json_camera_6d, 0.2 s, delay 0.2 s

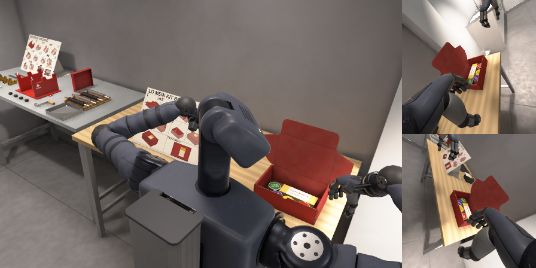R 421 214 965, -4 82 57, -22 -57 79, 59, tips 15 10 124, 21 83 125, 4 84 125, -12 84 122, -27 86 109. L 67 71 1188, 7 86 50, -100 9 -1, 66, tips 15 -6 124, 21 -87 125, 4 -87 125, -12 -88 122, -28 -90 109. Base. Camera 1696, 2 -87 -50
{"right": {"position": [0.421, 0.214, 0.965], "rotation": [-0.974, 0.091, -0.206, -0.221, -0.565, 0.795], "gripper": 0.059, "thumb": [0.015, 0.010, 0.124], "index": [0.021, 0.083, 0.125], "middle": [0.004, 0.084, 0.125], "ring": [-0.012, 0.084, 0.122], "little": [-0.027, 0.086, 0.109]}, "left": {"position": [0.067, 0.071, 1.188], "rotation": [0.049, 0.499, -0.865, -0.996, 0.087, -0.007], "gripper": 0.066, "thumb": [0.015, -0.006, 0.124], "index": [0.021, -0.087, 0.125], "middle": [0.004, -0.087, 0.125], "ring": [-0.012, -0.088, 0.122], "little": [-0.028, -0.090, 0.109]}, "base": [0.000, 0.000, 0.000]}

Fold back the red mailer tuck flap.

{"right": {"position": [0.420, 0.245, 0.981], "rotation": [-0.974, 0.091, -0.207, -0.221, -0.564, 0.795], "gripper": 0.059, "thumb": [0.015, 0.009, 0.124], "index": [0.021, 0.083, 0.125], "middle": [0.004, 0.084, 0.125], "ring": [-0.012, 0.084, 0.122], "little": [-0.027, 0.086, 0.109]}, "left": {"position": [0.066, 0.102, 1.205], "rotation": [0.049, 0.499, -0.865, -0.996, 0.087, -0.007], "gripper": 0.066, "thumb": [0.015, -0.007, 0.124], "index": [0.021, -0.087, 0.125], "middle": [0.004, -0.088, 0.125], "ring": [-0.012, -0.088, 0.122], "little": [-0.028, -0.090, 0.109]}, "base": [0.000, 0.000, 0.000]}
